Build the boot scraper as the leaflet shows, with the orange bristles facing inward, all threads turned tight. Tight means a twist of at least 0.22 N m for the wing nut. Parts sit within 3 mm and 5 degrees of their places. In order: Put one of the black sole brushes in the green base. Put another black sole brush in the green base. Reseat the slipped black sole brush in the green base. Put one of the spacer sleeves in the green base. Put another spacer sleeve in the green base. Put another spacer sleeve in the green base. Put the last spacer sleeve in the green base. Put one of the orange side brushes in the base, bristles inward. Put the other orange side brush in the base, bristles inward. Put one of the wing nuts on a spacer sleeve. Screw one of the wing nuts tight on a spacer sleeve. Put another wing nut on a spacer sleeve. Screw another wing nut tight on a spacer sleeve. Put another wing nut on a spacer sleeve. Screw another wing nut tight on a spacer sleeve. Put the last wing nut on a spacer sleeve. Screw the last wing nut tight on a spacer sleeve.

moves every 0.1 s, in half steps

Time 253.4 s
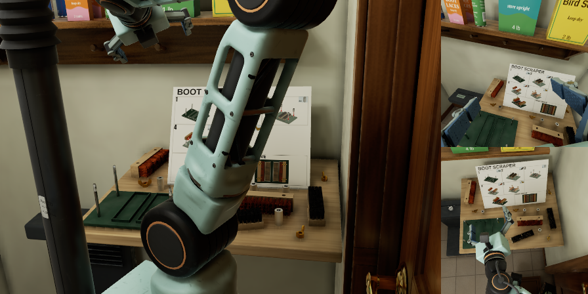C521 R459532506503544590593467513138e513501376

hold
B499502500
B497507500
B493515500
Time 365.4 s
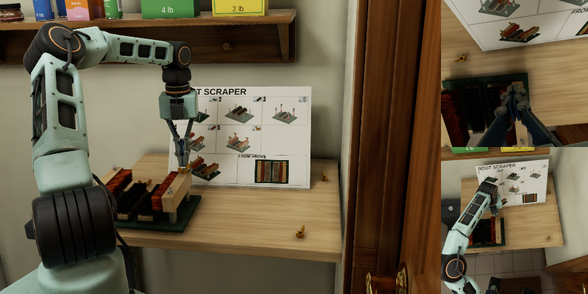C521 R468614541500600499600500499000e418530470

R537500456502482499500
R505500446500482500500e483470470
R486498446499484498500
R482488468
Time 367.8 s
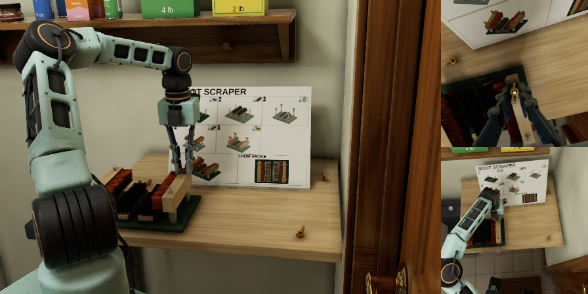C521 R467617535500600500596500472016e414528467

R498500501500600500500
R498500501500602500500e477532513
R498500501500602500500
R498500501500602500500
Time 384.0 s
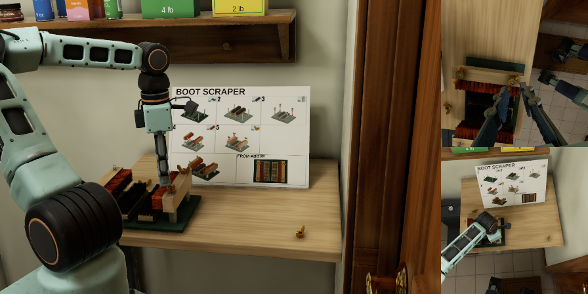C521 R458609505500600500521500402026e390526450

hold
R498500501500500500500
hold
R502500499500500500474
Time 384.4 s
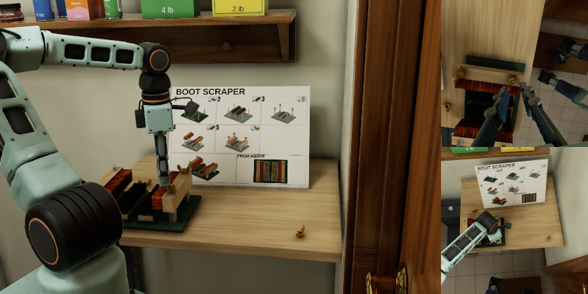C521 R457610505500600500522500402026e390526450

R507502496
R513504494
R505504488498500501500
R495502483
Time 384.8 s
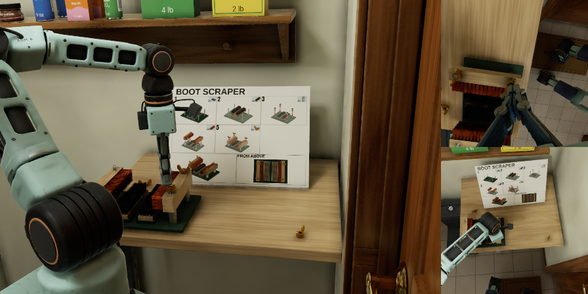C521 R459610503500600500522500402000e391526450

R487504483
R482508489
R479514506
R482516524
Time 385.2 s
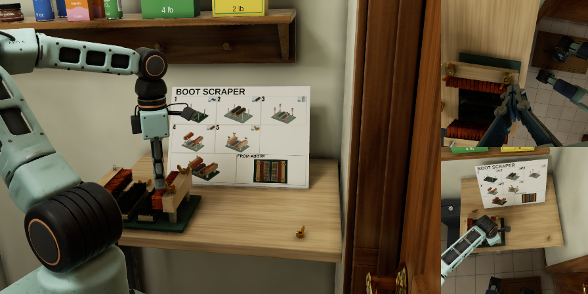C521 R455612502500600500522500402000e388526448

R496510543500494500500
R511502551500488500500
R531500543501488502500
R548502521502488501500
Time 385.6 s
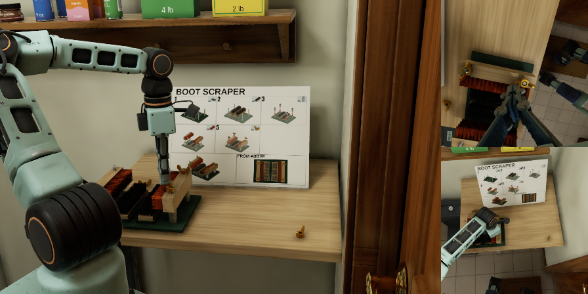C521 R458613511499600499529499404000e393528455

R555500494502486499500e528494519
R545500470502486499500e518490503
R523500451502488499500e503480482
R504500443499488498500
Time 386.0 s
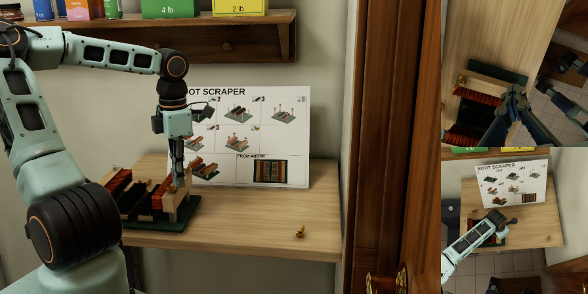C521 R466613505499600500538501408000e397525455

R471500452499486498500
R451500475499486498500
R444500500498486501500
R454502526498488501500
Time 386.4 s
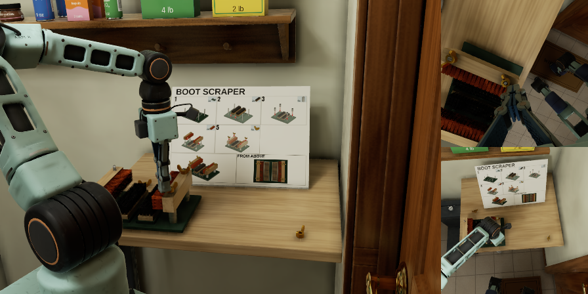C521 R458613500500600501547501412000e391522447

R474502547498488501500
R494502556500486500500
R526500545501486502500
R548500528501488502500
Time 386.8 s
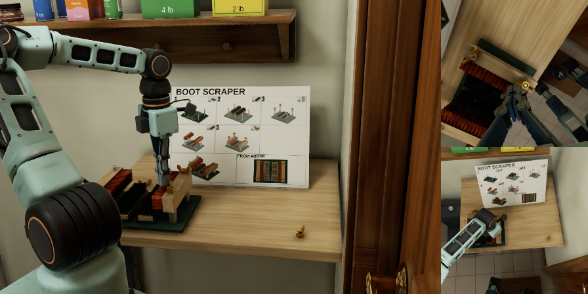C521 R458614511499600499556500417000e394525452

R555500503502488499500
R547500476502486499500
R528500454502486499500
R508500443500488500500e492482471
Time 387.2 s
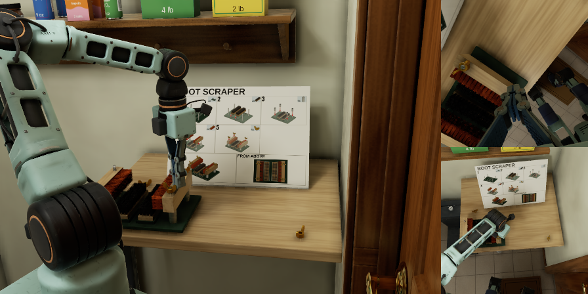C521 R466614507499600500563501423000e400522453

R476500453500488500500e477486463
R455502467498486499500e471488458
R446500493498486499500e472494469
R450500521498486501500e480504487
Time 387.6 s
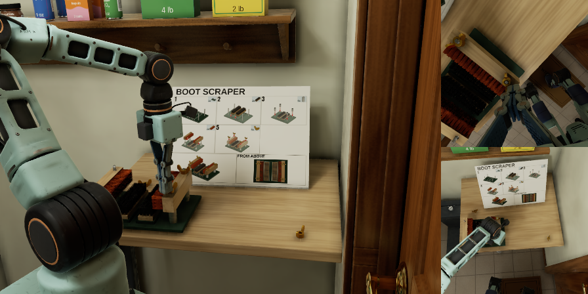C521 R458614501500600500571500430000e395519445

R467500543499486502500
R489500555500488500500
R521500550500488500500
R542500538502486501500
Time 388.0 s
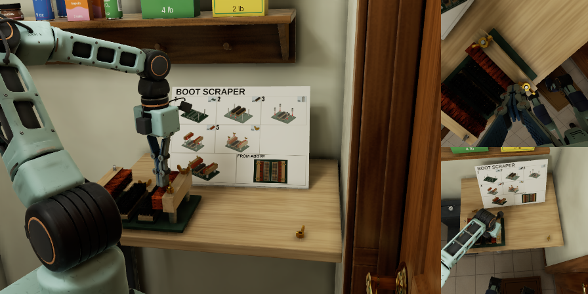C521 R457614511500600499578499438000e396522450

R555502509502486501500
R551500481502488499500
R536500458502488499500
R515500445500488500500
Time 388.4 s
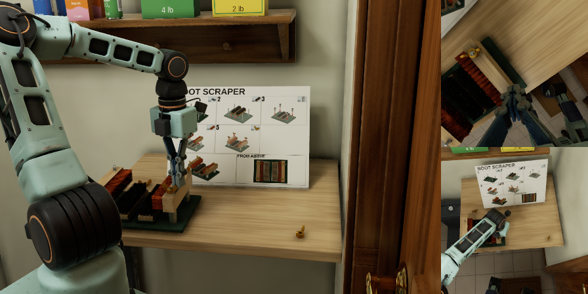C521 R466614506499600501584501446000e403519452

R483500449500486500500
R459502460498486499500e471486458
R446500487498486499500e468498470
R448500515498486501500e475506485
